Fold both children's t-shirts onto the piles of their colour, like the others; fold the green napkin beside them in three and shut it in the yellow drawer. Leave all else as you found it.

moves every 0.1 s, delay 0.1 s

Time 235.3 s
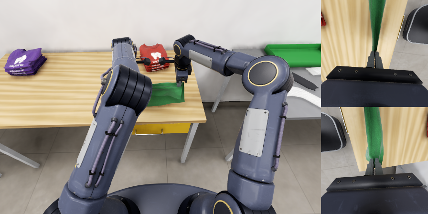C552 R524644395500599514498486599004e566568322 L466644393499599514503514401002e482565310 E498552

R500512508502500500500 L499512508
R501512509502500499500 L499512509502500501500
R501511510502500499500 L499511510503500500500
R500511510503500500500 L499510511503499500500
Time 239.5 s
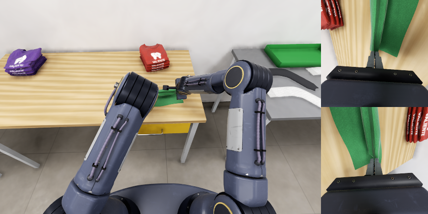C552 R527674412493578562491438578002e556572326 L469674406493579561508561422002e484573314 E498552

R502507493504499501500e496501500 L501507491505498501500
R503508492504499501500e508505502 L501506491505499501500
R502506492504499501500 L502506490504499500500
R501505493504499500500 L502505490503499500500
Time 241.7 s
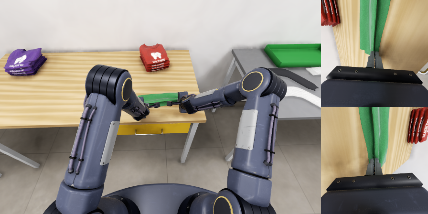C552 R529683403489570570489429569002e573581328 L471683393488571570511571430002e470570319 E498552

R500500494501501500500 L500500495e501501500
R500500492 L499500494501501500500e498500501
R499500492 L499500494e497500501
R499499494 L499500495501501500500e496500501
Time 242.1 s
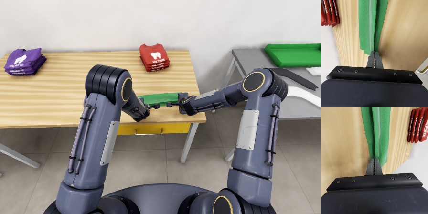C552 R530683400489570571489428569002e574581327 L471683392489570570510571431002e469570319 E498552

R500500495501501500500 L500500496
R500499496 L499499497
L499499498
hold
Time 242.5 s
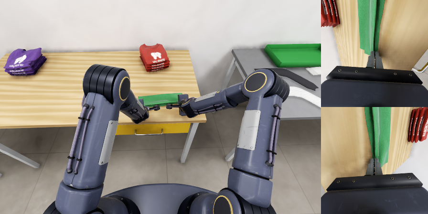C552 R529683399490569571490428569002e575581327 L471683391489570571510572431002e468570319 E498552

hold
R500500499500500500514 L499499499501500500514
hold
hold
hold
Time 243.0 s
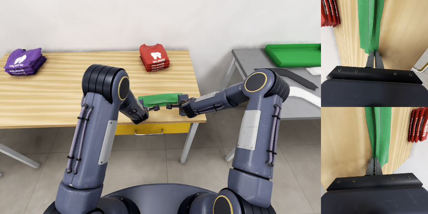C552 R530683399490569571490428569003e575581327 L471683391489569572510572432015e468570319 E498552

hold
hold
hold
hold
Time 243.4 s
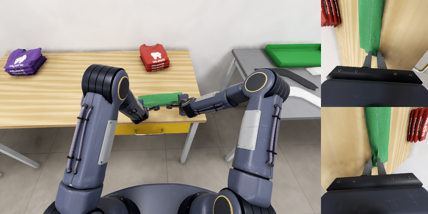C552 R530683399490569572490428568015e575581327 L471683391489569572510573432015e468570320 E498552

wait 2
R500496495 L501497495
R500491492 L501492492
R501484489 L501484489
R503480488499501501500 L499482487499501500500
R506481489496505502500 L497483486
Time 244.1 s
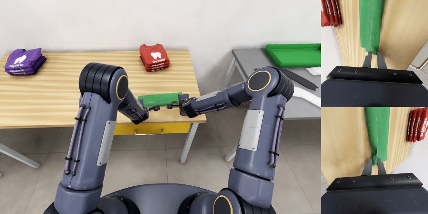C552 R530678396490569571490428569016e576576324 L472678388490569571510572431016e467564316 E498552

R508484491494509504500 L494488486499502500500
R509486492492511504500 L492491486498503499500
R509486492492512504500 L491492485498503499500
R509485492492512504500 L491492484498502500500e489489492
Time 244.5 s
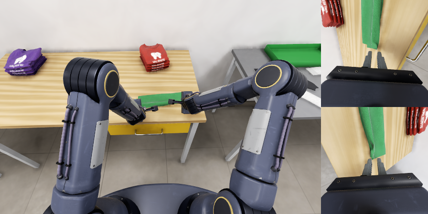C552 R534672393495575566503435575016e572566319 L469674382492571570508570429016e461559312 E498552

R509486492492512505500 L492492485498502500500e491490492
R510486493493512505500 L492492485499503500500e489490492
R510486492493512504500e496486489 L491492485499503500500e486490492
R509487491492511504500e501490490 L491492485498502500500
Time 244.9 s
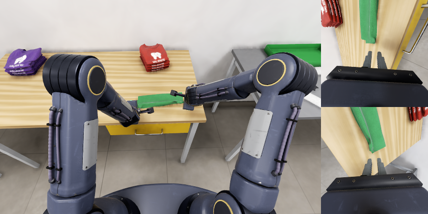C552 R538665389501583556524445580016e569559313 L465670375495573568505569427016e456554309 E498552

R508487491492511505500 L492492486498502500500
R509488492493511504500 L493493487498503500500
R507489493494509504500 L494494488
R505492494495507503500 L494495490499501499500e484496496
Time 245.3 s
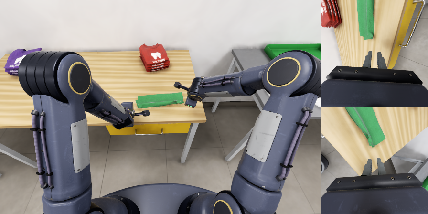C552 R541661387503588548537454581016e573556310 L462667370497575567503567426016e451550305 E498552

R503494495497505502500 L496496494e485498497
R501497497498502501500 L497498497500501500500
hold
R501499500500500500500 L500499499
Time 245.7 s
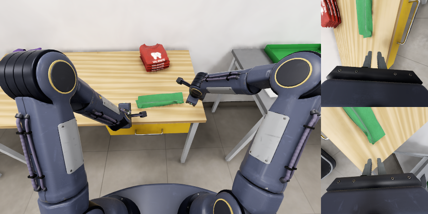C552 R543659385503590544543459580016e574556309 L461666368499575566502566425016e447550304 E498552

hold
hold
hold
L502503496500500500517
L506506492501500500500
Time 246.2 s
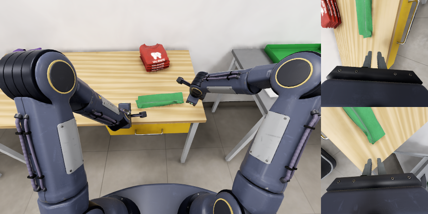C552 R543659386503590544543459580016e574556309 L461666368499575566502566425016e447550304 E498552

L509511487502500500500
L511514484502499500500
L512515482502499500500
L513515482503500500500
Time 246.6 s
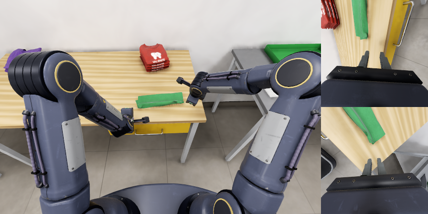C552 R543659386503590544543459580016e574556309 L466672362498573568502568427033e449554309 E498552

L513515483503500500500
L513516483503500500500
L512516485
L512518487502500500500e519521516
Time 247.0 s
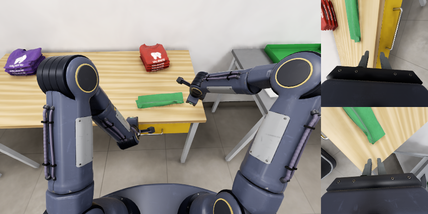C552 R543659386503590544543459580016e574556309 L470678356498571571502571430033e455562316 E498552

L511520492502500500500e521525517
L510522496502500500500
L510523500502500500500
L510525500502500500500
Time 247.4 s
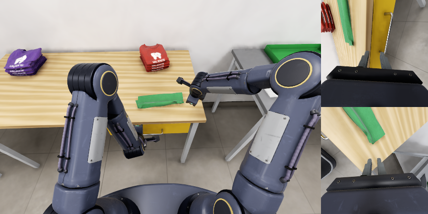C552 R543659386503590544543459580016e574556309 L475688353498569573502573431033e463573323 E498552

L509524501503500500500
L509523501
L510523501502500500500
L509523502502500500500
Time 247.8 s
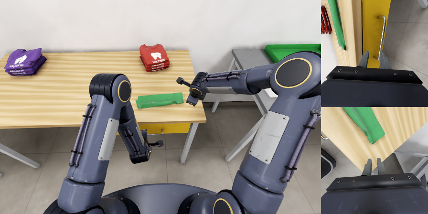C552 R543659385503590544543459580016e574556309 L479698354498566575502575434033e468586328 E498552

L507522505e511524505
L505520510501500500500
R499499499 L502514513
L499512513
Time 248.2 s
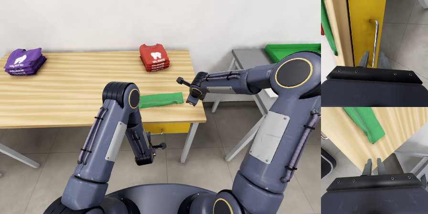C552 R543659385503590544543459580016e574556309 L482707357497565576502576435033e471594330 E498552

L499509511
L499506508
L500502504
hold
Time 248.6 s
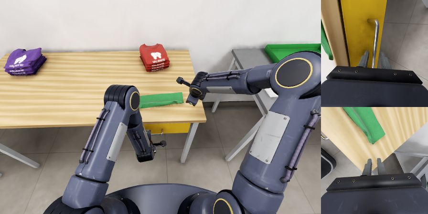C552 R543659385503590544543459580016e574556309 L482711362497565576502576435033e471597331 E498552

hold
hold
L499499499500500500467
hold
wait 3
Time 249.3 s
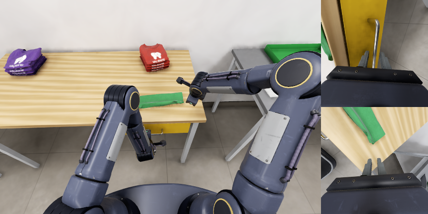C552 R543659385503590544543459580016e574556309 L482711362497565576502576435030e470597331 E498552

hold
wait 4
L500500498
L500500497
L500500495
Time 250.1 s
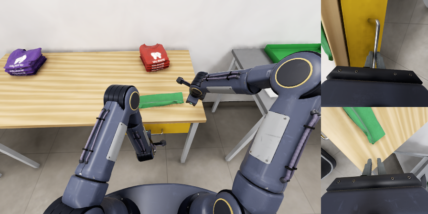C552 R543659385503590544543459580016e574556309 L482710362497565576502576435010e470597331 E498552

L500500493
L500500491500501500500
L500501490
L500501488499501500500
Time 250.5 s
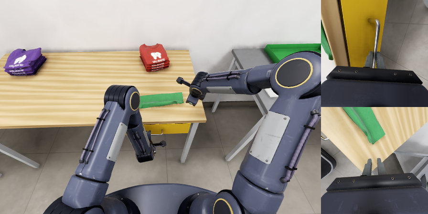C552 R543659385503590544543459580016e574556308 L482710361497564577502577436010e471597330 E498552

L500501488
L500501488
L500501490
L500501491
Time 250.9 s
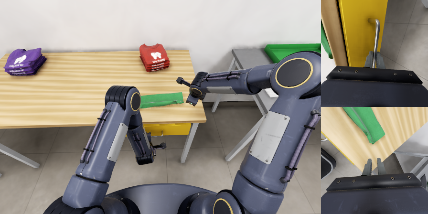C552 R543659385503590544543459580016e574556309 L482710358498564577502577436010e471598331 E498552

L500501493
hold
L500501496
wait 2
L500501493497501500500
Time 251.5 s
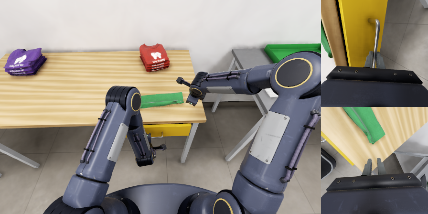C552 R543659385503590544543459580016e574556309 L482710357498564577502577436010e472598331 E498552

L500501489495501500500
L501502483492501500500
L501502480491501500500
L501502477490501500500
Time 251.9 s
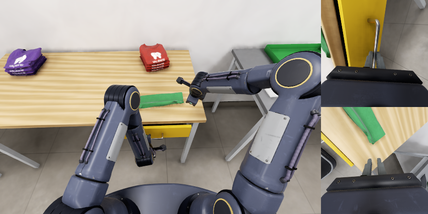C552 R543659385503590544543459580016e574556309 L482711353498569572502572431010e470595330 E498552

L501502477490501500500e501490497
L501503477490501501500
L501503477490501501500
L501503477489501501500
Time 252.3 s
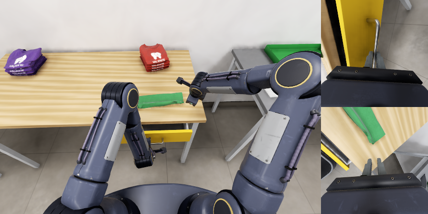C552 R543659386503590544543459580016e574556309 L483711345499577563503563423010e470591329 E498552

L501503477489501500500
L501503477490501500500
L501503476490501501500
L501504477490501501500
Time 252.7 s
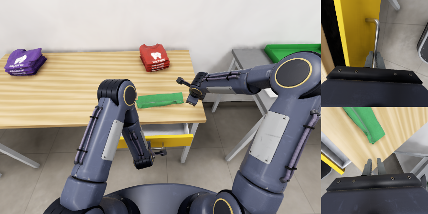C552 R543659386503590544543459580016e574556309 L483711337499585553503553415010e469588329 E498552

L501504477489501500500
L501504476489501500500
L501503476489501501500e504495496
L501503476490501501500e506494496
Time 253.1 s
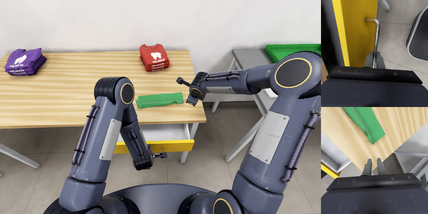C552 R543659386503590544543459580016e574556309 L483711329500591542503542409010e468585328 E498552

L501503477490501500500e505495497
L501503476490502500500
L501503477490502500500
L501503478490501500500
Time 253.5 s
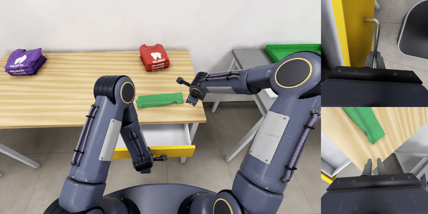C552 R543659386503590544543459580016e574556309 L483712320500595530503530405010e468583327 E498552

L500502481492501501500
L500502485494501501500
L500502489495501500500
L500502493
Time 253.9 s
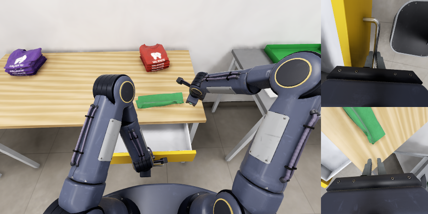C552 R543659386503590544543459580016e574556309 L484712314500598522503522402010e468582326 E498552

hold
hold
hold
L500500499500500500500
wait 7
L500500499500500500517
hold
hold
hold
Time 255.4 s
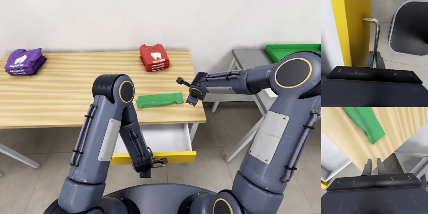C552 R543659386503590544543459580016e574556309 L484712314500598521503521402010e468582326 E498552

hold
L499499500
hold
hold
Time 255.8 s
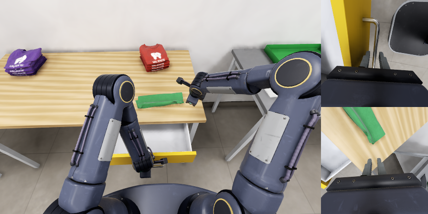C552 R543659386503590544543459580016e574556309 L484712314500598520503520402027e468582326 E498552

hold
hold
L499493497498501501500
L499484496496501501500
L498472496495501500500
